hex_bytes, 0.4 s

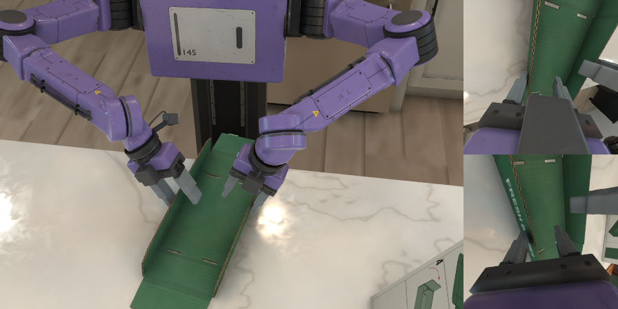R -119 864 750, 47 87 -17, 81 -50 -30, 54. L -1 864 749, -35 93 13, -88 -37 31, 53. Base. Camera 928, -2 71 71, 100 2 0

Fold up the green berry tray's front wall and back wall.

7FF82D8D16827E880A93280B8778D8800800800925800800800
